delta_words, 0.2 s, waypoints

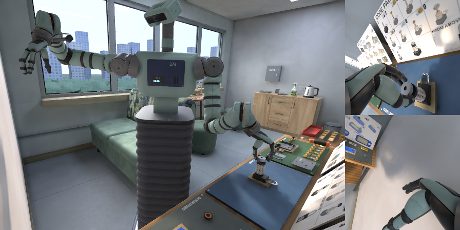R -471 22 645, 0 100 0, -3 0 -100, 81, tips 13 -10 103, 18 89 104, 3 90 105. L 360 320 625, 0 100 0, -100 0 1, 32, tips 12 -17 104, 20 -61 105, 5 -62 105. Base. Camera 421, 1 25 97, 100 -4 0

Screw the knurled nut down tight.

R left 1 down 1 near 1 tipaway 0 L left 1 near 1 tipaway 0 close 12t500495500i500506500m500507500 B500499500
